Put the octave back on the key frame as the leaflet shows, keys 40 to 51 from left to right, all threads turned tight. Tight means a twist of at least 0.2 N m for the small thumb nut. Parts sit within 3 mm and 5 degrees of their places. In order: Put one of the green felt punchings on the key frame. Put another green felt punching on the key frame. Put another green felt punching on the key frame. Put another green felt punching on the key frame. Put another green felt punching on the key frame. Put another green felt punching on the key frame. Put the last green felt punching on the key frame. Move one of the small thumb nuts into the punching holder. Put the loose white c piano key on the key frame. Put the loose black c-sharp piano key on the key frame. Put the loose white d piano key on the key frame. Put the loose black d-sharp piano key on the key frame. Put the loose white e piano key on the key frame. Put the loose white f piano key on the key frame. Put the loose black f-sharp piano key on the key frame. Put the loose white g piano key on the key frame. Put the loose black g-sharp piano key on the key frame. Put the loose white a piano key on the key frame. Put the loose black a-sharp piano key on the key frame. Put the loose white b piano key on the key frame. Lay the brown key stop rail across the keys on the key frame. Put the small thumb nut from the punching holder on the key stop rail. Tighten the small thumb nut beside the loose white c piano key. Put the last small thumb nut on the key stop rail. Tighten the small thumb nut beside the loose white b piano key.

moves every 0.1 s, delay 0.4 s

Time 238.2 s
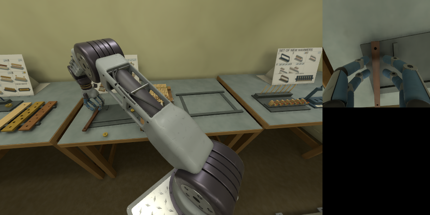C542 R390626389500600495600500501029t518477646i518523647m482523647r482477647e457532336 E465543

R500502500t500504500i500495500m500495500r500505500
Rt500504500
Rt500503499i500493498m500494498r500506498
Rt500513494i500479490m500479490r500521490
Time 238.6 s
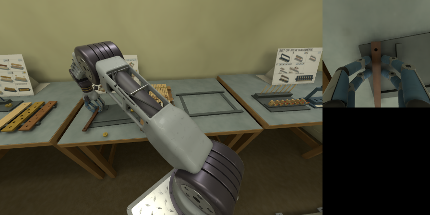C542 R389631389500600495600500501022t518481646i518519647m482519647r482481647e456534336 E465543

Rt500522489i500467481m500467481r500533481
Rt500522489i500468482m500467481r500533481
Rt500524487i500465479m500464478r500536478
R500498500i500466480m500464479
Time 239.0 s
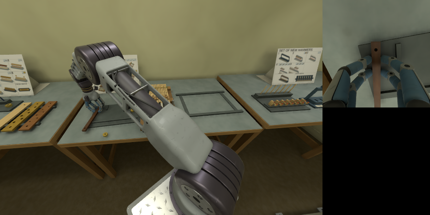C542 R389631389500600495600500500017t518484646i518517647m482516647r482484647e456534336 E465543

R500491500t500524487
R502483500500499500500
R510480501500494500500
R522480502500488500500
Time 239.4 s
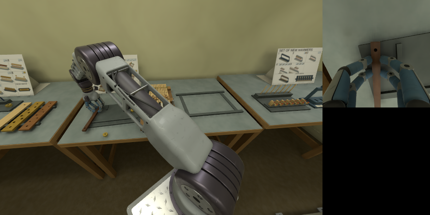C542 R389631389500600495600500501013t518485645i518515645m482515645r482485646e456534336 E465543

R536483503500481500500
R547486503500476500500
R553488504500473500500
R554488504500472500500
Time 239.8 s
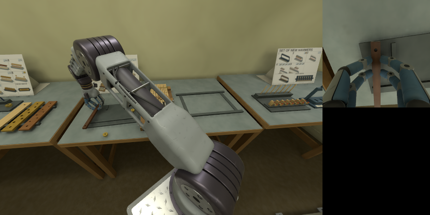C542 R392624389500600495600500507013t518485645i518515645m482515645r482485645e458530335 E465543

R554488504500472500500
R554488503500472499500
R554488503500472499500
R554488504499471500500
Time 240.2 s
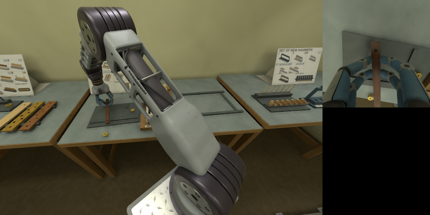C542 R412618391501600496591500541013t518485645i518515645m482515645r482485645e469515334 E465543

R554488504499471500500
R554489504500472500500
R553488504500472500500
R553488504500472499500
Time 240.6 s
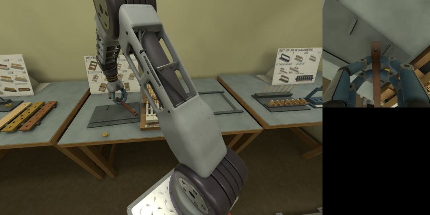C542 R436614392503600498567500574013t518485645i518515645m482515645r482485645e482503332 E465543

R552489503500473499500
R549490503499474500500
R540493503499479500500
R529497502500485500500
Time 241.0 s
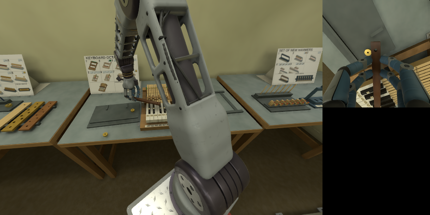C542 R459609394503600499531500595013t518485645i518515645m482515645r482485645e495494329 E465543

R516503501500492499500
R506509500500497499500
R501508500
hold
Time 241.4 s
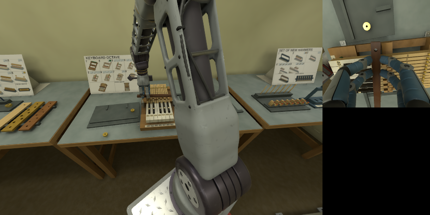C542 R478605395503600500497500600013t518485645i518515645m482515645r482485645e506488326 E465543

hold
hold
hold
R499503500500499500500
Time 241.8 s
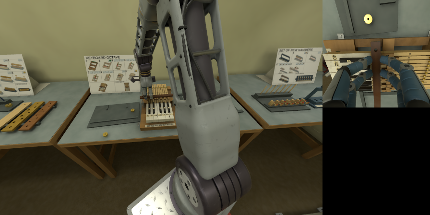C542 R480608395503600500492500600013t518485645i518515645m482515645r482485645e507488327 E465543

R499506499
R500508499
R500507499
R500506500
R500505500
hold
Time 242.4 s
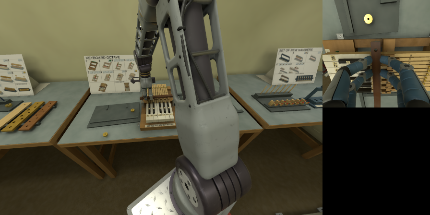C542 R480609395503600500491500600013t518485645i518515645m482515645r482485645e507489327 E465543

hold
hold
R500502500500500501500
R500504500500500502500
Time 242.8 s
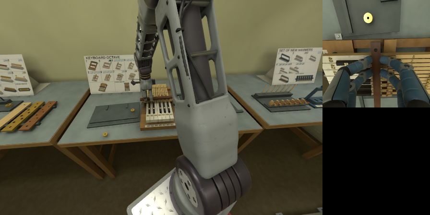C542 R480612395503600500491500600013t518485645i518515645m482515645r482485645e507490328 E465543

R500506500500500503500
R500507500
hold
R500502500
hold
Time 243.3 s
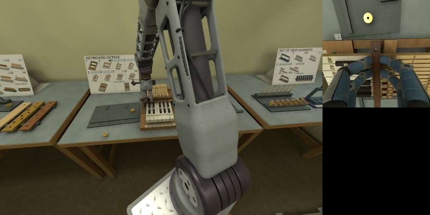C542 R480613395502600500491500600013t518485645i518515645m482515645r482485645e507490329 E465543

hold
Rt500513494i500481492m500480491r500520491
Rt500499500i500499500m500499500r500501500
Ri500501500m500501500r500499500
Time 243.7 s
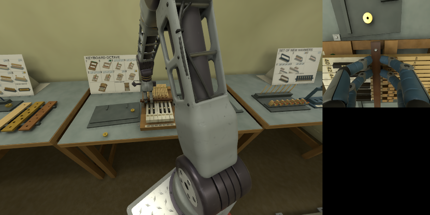C542 R480615395500600500491500600013t518485645i518515645m482515645r482485645e507490330 E465543

hold
Rt500500499
Rt500499500i500500499m500500499r500500499
Rt500497500i500503500m500503500r500497500
Rt500497500m500503500
hold
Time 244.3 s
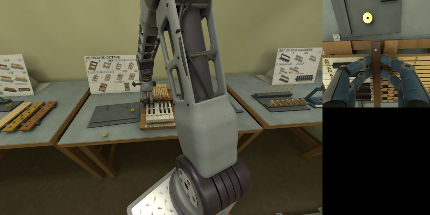C542 R480615395500600500491500600018t518483645i518517646m482517646r482483646e507490330 E465543

Rt500500499r500499500
Rt500501500
hold
hold
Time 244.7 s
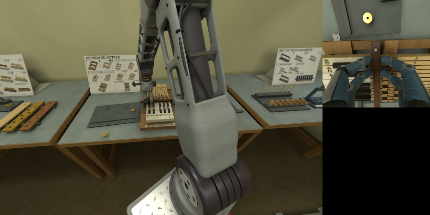C542 R480615395500600500491500600022t518481645i518519645m482519646r482481646e507490330 E465543

hold
R500493500
R499486500500498500500t500499500i500501500m500501500r500499500
R496484499500492500500t500497500i500503500m500503500r500496500
R491488499500483500500t500496501i500504501m500504501
R485493498500470499500r500496501
R480498497500460499500t500497501
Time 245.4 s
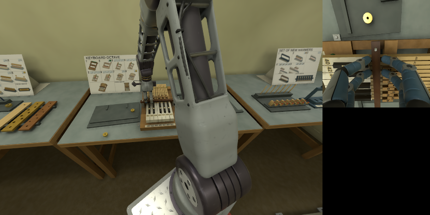C542 R480614395500600500491500600023t518481645i518520646m482520646r482480646e507490329 E465543

R477500497500454499500
R476500497501451499500i500501500m500501500
R475500496501449499500
R476500496501449499500
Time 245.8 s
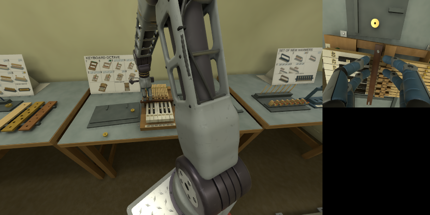C542 R476608395501600501467500594029t518477646i518523646m482523646r482477646e506488327 E465543

R476500496501450500500
R476500496501450500500
R476501496501450501500
R477503497501452501500
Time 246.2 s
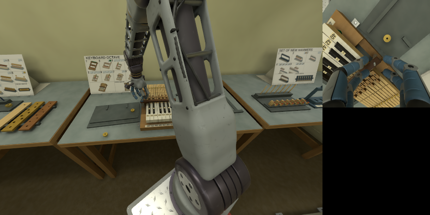C542 R465608393502600503409500541032t518476646i518524647m482524647r482476647e500490325 E465543

R480510497501458501500
R484519497501466501500
R489528498501477501500
R494533499500486500500
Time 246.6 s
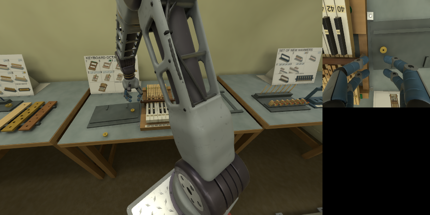C542 R455609391498600505405500469032t518476646i518524647m482524647r482476647e496491325 E465543

R498528499500494500500
R500518500
R500508500
R500502500500500500500
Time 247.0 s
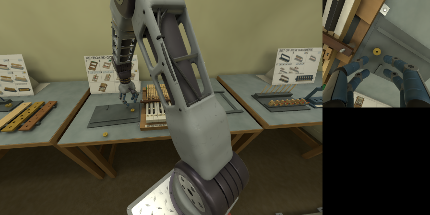C542 R449616390495600505425500433032t518476646i518524647m482524647r482476647e493494328 E465543

hold
R500500500
hold
hold
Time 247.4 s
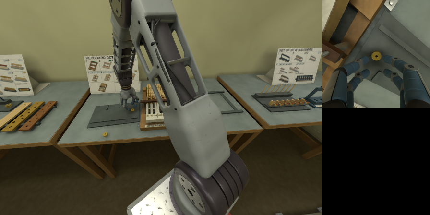C542 R448625390495600505429500429032t518476646i518524647m482524647r482476647e490498331 E465543

hold
R500503500
R500507500
R499511500
R499512500t500501500i500498500m500498500r500502500
R499511501t500504500i500495500m500495500r500506500
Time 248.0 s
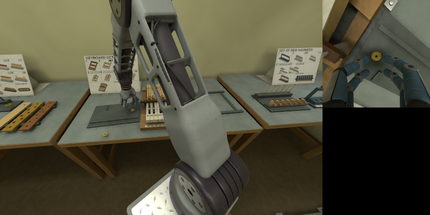C542 R448625390495600505429500429032t518476646i518524647m482524647r482476647e490498331 E465543

R500508501t500508500m500495500
Rt500504500i500495500m500495500r500506500
Rt500504500i500495500m500495500r500505500
Rt500503499i500494498m500494498r500506498
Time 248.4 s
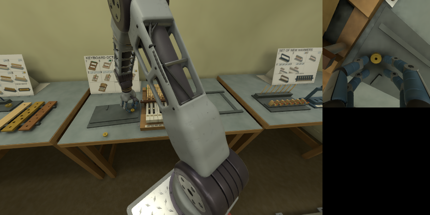C542 R448629390495600505429500429031t518476646i518524646m482524647r482476647e489500333 E465543

Rt500512496i500482493m500483493r500517493
Rt500520491i500471486m500474487r500526486
Rt500522489i500469484m500475486r500525485
Rt500524489i500468484m500481490r500519489
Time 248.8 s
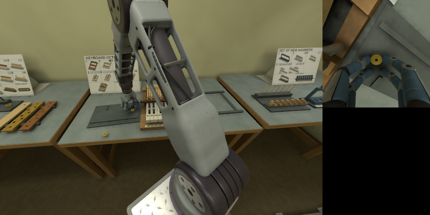C542 R448631391495600505429500429022t518481647i518520647m482518647r482483647e488501334 E465543

Rr500518490
Rt500522490
R500494500
R500487500
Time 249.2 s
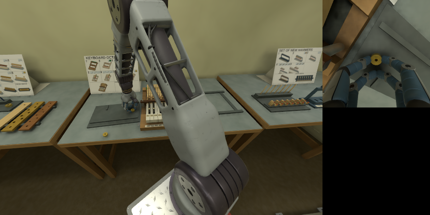C542 R448631391495600505429500429019t518483646i518518646m482506641r482495641e488501334 E465543

R501478500500498500500
R503472501500494500500
R510468502500486500500i500469485m500483491r500518491
R516467503500477500500
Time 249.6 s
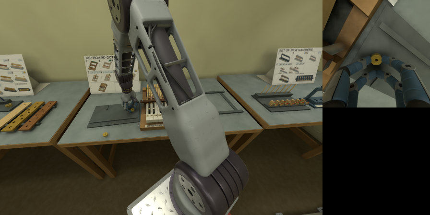C542 R448629391495600505429500429019t518483646i518518646m482505642r482495641e488500334 E465543

R523470504500467500500
R526475505499460500500
R526480505499461500500t500520491i500470486m500484491r500517491
R522484504500467500500i500471486r500516491
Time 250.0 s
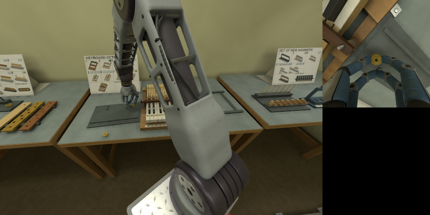C542 R452615391494600504445500417019t518483646i518518646m482506642r482495642e495493328 E465543

R516490503500475500500i500471487m500484492
R510496502500483500500t500520492m500485492r500515492
R505504501500492500500
R503508500500497499500
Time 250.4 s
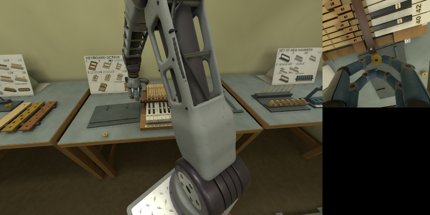C542 R461607393493600501490500400019t518483646i518518646m482506642r482495642e501490326 E465543

R501507500t500518492i500473488m500486493r500514493
R500502500500500500500t500517493i500474489m500488494r500512494
Rt500516493i500476490m500489495r500511495
Ri500477490m500490495r500510495
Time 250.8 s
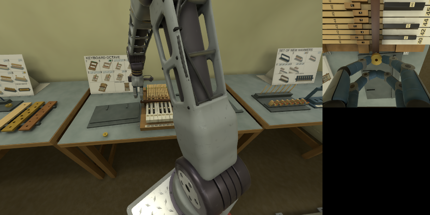C542 R465606393493600499511500401019t518483646i518518646m482506642r482495642e504489326 E465543

Rt500515494i500478491m500491496r500509496
Rt500514494
Ri500479492m500492496r500508496
hold
Ri500480492
R499503501
R499506501
R500508501
